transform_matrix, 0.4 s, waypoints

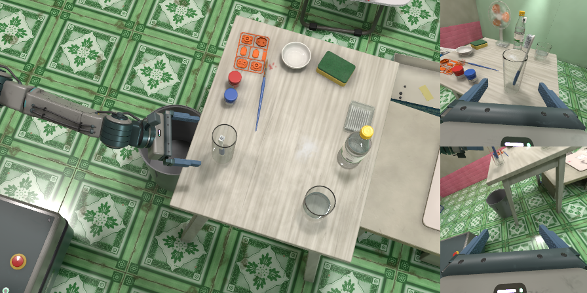R 701 -62 539, -6 83 -55, 97 -9 -24, 110. L 606 437 637, 86 31 -41, 34 -94 0, 110. Camera 782 -107 2194, -7 33 -94, 95 30 4
right matrix: 0.250 0.966 -0.063 0.701 0.545 -0.086 0.834 -0.062 0.800 -0.243 -0.548 0.539; gripper: 0.110
left matrix: 0.381 0.343 0.859 0.606 0.140 -0.939 0.313 0.437 0.914 0.001 -0.406 0.637; gripper: 0.110

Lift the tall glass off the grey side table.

right matrix: 0.250 0.966 -0.063 0.701 0.544 -0.086 0.834 -0.061 0.801 -0.242 -0.548 0.538
left matrix: 0.382 0.343 0.858 0.668 0.140 -0.939 0.313 0.461 0.914 0.001 -0.407 0.597
